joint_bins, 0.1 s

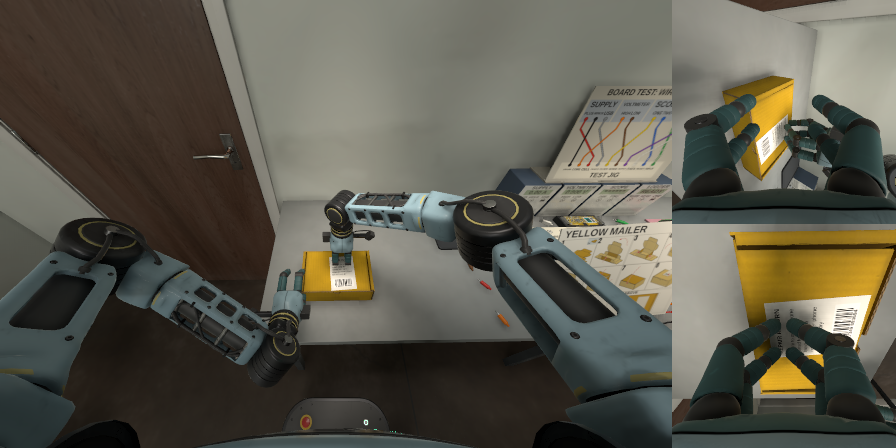R joints 84 3 -115 60 98 -65 -125, 524 -13 858, 0 -1 -100, -100 -2 0, 4, tips 18 -10 132, 19 10 131, -19 10 131, -19 -11 132. L joints 79 29 -133 130 -2 -96 -53, 404 110 909, 85 1 -53, 53 1 85, 57, tips 18 37 131, 19 -37 131, -19 -37 131, -19 37 131. Torso joints 759. Base. Head 0 48. Camera 132 4 1458, 67 0 -75, 0 -100 0

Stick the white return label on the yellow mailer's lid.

127 127 128 126 128 128 127 10 128 128 128 128 128 128 128 128 128 128 128 128 128 129 128 128 128 128 128 131 128 128 128 128 128 128 128 128 128 128 128 128 128 128 128 128 128 128
